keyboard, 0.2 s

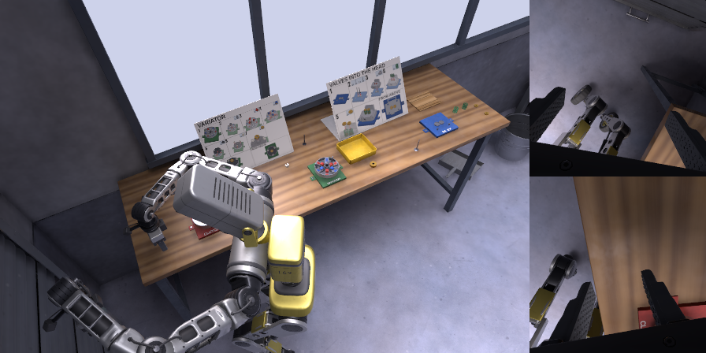R -516 1235 725, 0 100 0, -51 0 86, 52. L -599 1085 381, 0 100 0, -51 0 86, 110. Base. Camera 1371, -7 77 64, 100 9 0

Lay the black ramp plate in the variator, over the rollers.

R> a2 f1 w18 e4
